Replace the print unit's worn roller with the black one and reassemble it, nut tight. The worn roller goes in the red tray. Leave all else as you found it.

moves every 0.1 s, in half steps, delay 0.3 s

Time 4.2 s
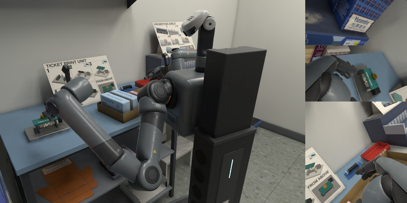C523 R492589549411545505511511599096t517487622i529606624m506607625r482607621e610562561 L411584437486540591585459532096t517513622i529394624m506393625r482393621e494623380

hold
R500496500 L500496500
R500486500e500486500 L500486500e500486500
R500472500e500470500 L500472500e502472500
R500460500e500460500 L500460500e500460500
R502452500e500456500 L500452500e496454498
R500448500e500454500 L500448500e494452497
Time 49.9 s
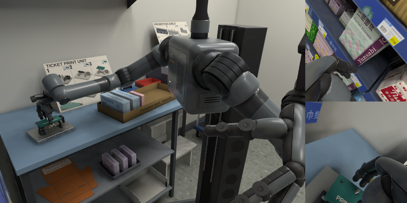C523 R374619470500600500424500564059t517510624i527585625m506584625r487540566e463580512 L525551304409540510492459591096t517513622i529394623m506393625r482393621e602589370

Ri500495500m500495500
Rt499500500i500499500m500499500
Rt500509500i500499500m500498499r500500499
R502500500r500501498
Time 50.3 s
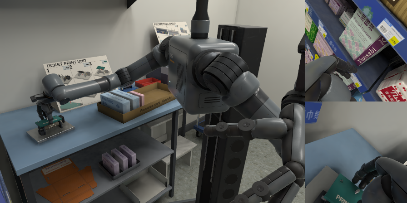C523 R374619470500600500424500564052t517511624i527580625m506579625r487540566e463580513 L525551304409540510492459591096t517513622i529394623m506393625r482393621e602589370

Ri500497499r500500497
Rt500507499i500496499m500497499
Ri500495499m500496499r500500498
Rt500506499i500497500m500496500
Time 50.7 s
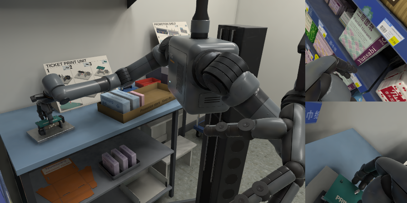C523 R374619470500600500423500564050t517512624i526579625m506578625r487540566e463580513 L525551304409540510492459591096t517513622i529394623m506393625r482393621e602589370

Rt500506499i500497500m500496500
Rt500507500i500497500m500495500r500501499
Rt501508500i500496500m500494500
Rt501508499i500496500m500494499r500501498
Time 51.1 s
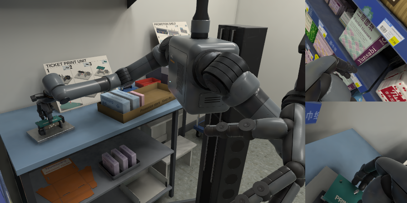C523 R374619470500600500424500564043t517516623i526575624m506575624r487540563e463580513 L525551304409540510492459591096t517513622i529394623m506393625r482393621e602589370

Rt501509499i500496500
R500508498t501510498m500493498r500500498
Rt501511498i500496499
R500502498t501512498m500492498r500500498
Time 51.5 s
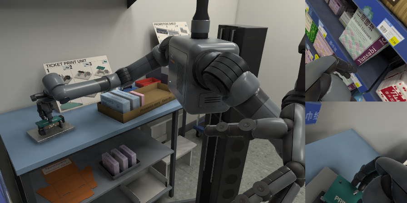C523 R374618471499600500424500564038t517518623i526572624m506574625r487542561e463580513 L525551304409540510492459591096t517513622i529394623m506393625r482393621e602589370

R500494498t501513498i500495499
R500482498t501515498m500491498 L500500500
R500466500
R502456500t501516497i500493499m500490497r500501499
R500454498t502517497r500501498e489480505
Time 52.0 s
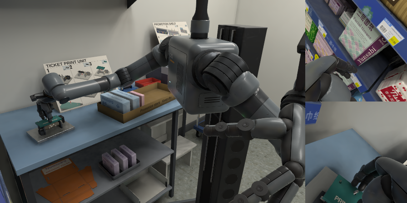C523 R374618470500600500424500565038t517519623i526572624m506574625r487542559e463580513 L525551304409540510492459591096t517513622i529394623m506393625r482393621e602589370

R502454504
R508452513
R522452537 L498500502
R541450563
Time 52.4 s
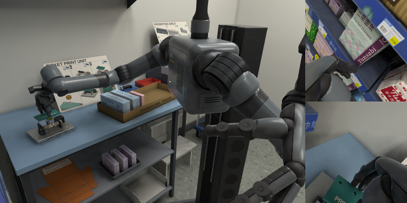C523 R374609470499600500423500564038t516519624i526572625m506574625r486543558e462577513 L525551304409540510492459591096t517513622i529394623m506393625r482393621e602589370

R554458585 L502498502
R561476600
R561510598
R556548589e575516578
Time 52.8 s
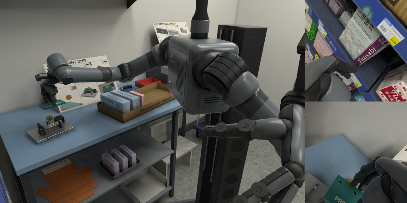C523 R380598480499600500423500564038t516519624i526572625m506574625r486543557e463576521 L525551304409540511492458591096t517513622i529394623m506393625r482393621e602589370

R547580574e577518566
R537598559e571522547
R529600544e559522529
R520586533e546516520 L502500498
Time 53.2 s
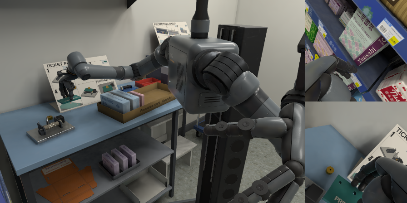C523 R392603501499600500424499565038t516519624i526572625m506574625r486543557e477580540 L525551305409540511492459591096t517513622i529394623m506393625r482393621e602589370

R513570522
R507556511
R503540504
R502526500 L498500500
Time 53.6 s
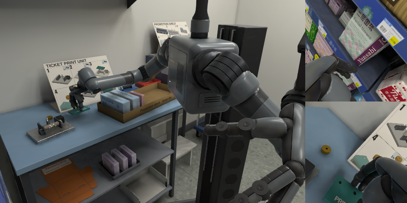C523 R397624510499600500424500565038t516519624i526572625m506574625r486543557e490584547 L525551305409540510492459591096t517513622i529394623m506393625r482393621e602589370

R500514500
hold
R502504500500500500500
hold
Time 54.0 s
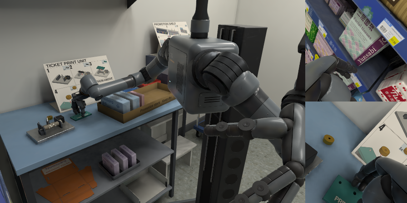C523 R398631511499600500424500565038t516519624i526572625m506574625r486543557e493586547 L525551305409540510492459591096t517513622i529394623m506393625r482393621e602589370

hold
Rt502516496i500494498m500491497
Rt501508498i500500499m500496498r500499504
Rt501499499i501505500m500503499r500499505
Rt501496500i501507501m500505500r500497507
Rt501495501i501508501r500498507
Rt500494501r500499505
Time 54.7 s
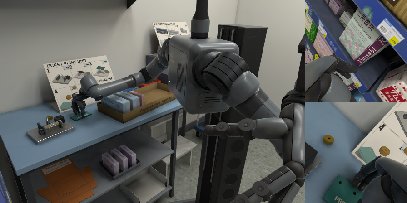C523 R398632511499600500424499565038t516519623i526572624m506574625r487542557e493586547 L525551304409540510492459591096t517513622i529394623m506393625r482393621e602589370

Ri500502500
Rt500495500i500499500
R500502498
hold
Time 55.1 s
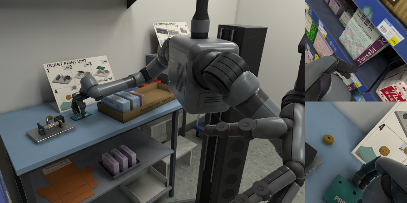C523 R398632511499600500424499565046t517516624i527580625m506579625r487540566e493586547 L525551305409540510492459591096t517513622i529394623m506393625r482393621e602589370

R498500500
Rt500502500
R500494500t500503500
R500484500
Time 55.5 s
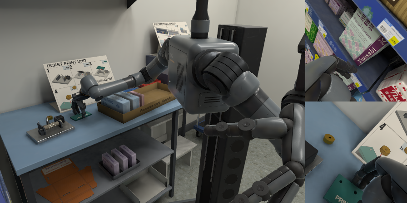C523 R398632511499600500424500565051t517512624i526579625m506579625r487540567e493587547 L525551305409540510492459591096t517513622i529394623m506393625r482393621e602589370

R500484500
R500492500
hold
hold
R495480489502500502500t500505500i499495500m500495500
